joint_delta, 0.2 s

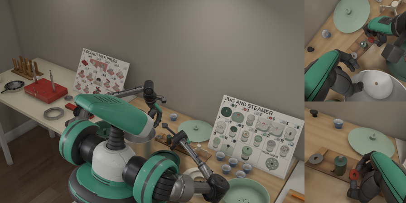R joints 68 28 -69 101 34 -63 77, 568 42 6, 1 41 -91, 100 0 1, 13, tips 17 27 106, 17 65 108, 7 44 67, -10 42 59, -22 41 54. L joints 97 44 -70 101 83 -101 45, 495 147 149, -48 7 -87, -86 14 49, 34, tips 15 -22 124, 24 -71 125, 7 -71 125, -10 -40 66, -21 -39 60. Torso joints 179. Base. Camera -666 -752 1234, 67 51 -54, 60 -80 -2

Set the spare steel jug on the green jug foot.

R500499499499499500500498t500501499i500498499m500500500r500500501l500500500 L470510489514477529503500t501500500i500500500m500500500r500500500l500500501 B500500500
